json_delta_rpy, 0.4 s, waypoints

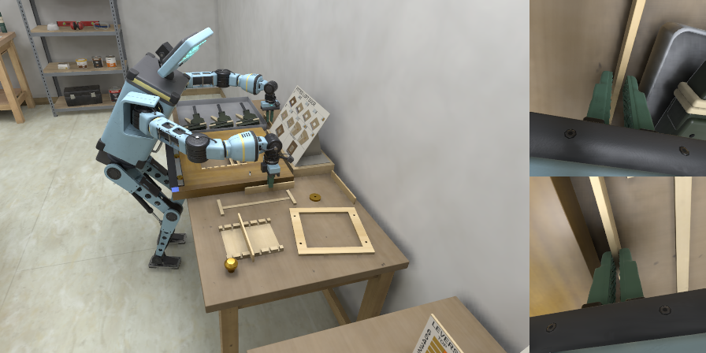R 639 -401 839, 0 1 -100, 25 -97 -1, 7. L 663 319 842, 0 -1 -100, -97 -25 0, 14. Base. Camera 549 -1689 1712, 4 84 -54, 100 -3 4

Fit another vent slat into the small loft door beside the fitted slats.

{"right": {"position": {"x": -0.1, "y": -0.1, "z": 4.9}, "grip": 0.00}, "left": {"position": {"x": 0.0, "y": 0.0, "z": 3.5}, "rotation": {"roll": -0.3, "pitch": -0.4, "yaw": 0.5}, "grip": 0.00}, "base": {"forward": -0.3, "left": 0.3, "turn_left": 0.0}}
